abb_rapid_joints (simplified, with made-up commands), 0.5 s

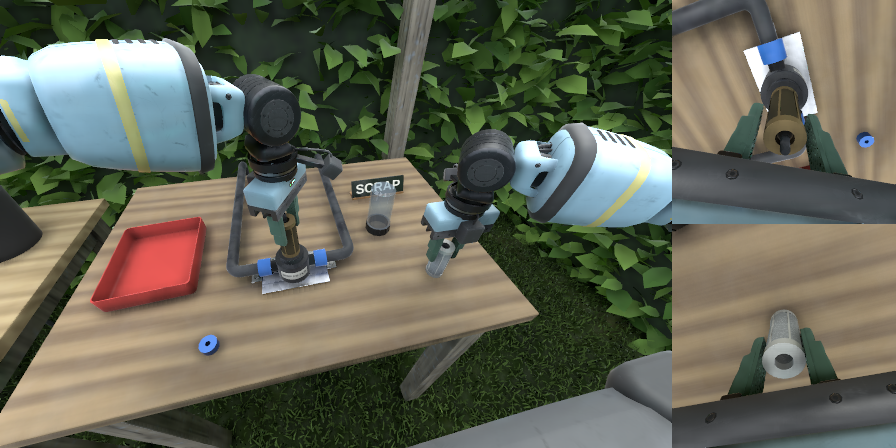R joints 118 60 -91 113 90 -89 -125, 468 -296 62, 0 0 -100, -3 -100 0, 35. L joints 141 7 -111 79 116 -78 126, 532 2 132, 0 0 -100, -87 49 0, 44. Torso joints 384. Base. Camera 203 -17 451, 70 -15 -69, -21 -98 0
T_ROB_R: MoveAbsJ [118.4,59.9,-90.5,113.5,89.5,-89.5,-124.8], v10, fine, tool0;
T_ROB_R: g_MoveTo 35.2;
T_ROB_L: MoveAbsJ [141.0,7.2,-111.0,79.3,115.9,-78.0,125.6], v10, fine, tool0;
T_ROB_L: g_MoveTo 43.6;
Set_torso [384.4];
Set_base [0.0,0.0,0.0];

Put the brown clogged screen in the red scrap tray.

T_ROB_R: g_MoveTo 25.3;
T_ROB_L: MoveAbsJ [142.0,7.3,-110.0,78.8,116.5,-79.5,125.3], v10, fine, tool0;
T_ROB_L: g_MoveTo 24.1;
Set_base [-0.1,0.0,0.0];
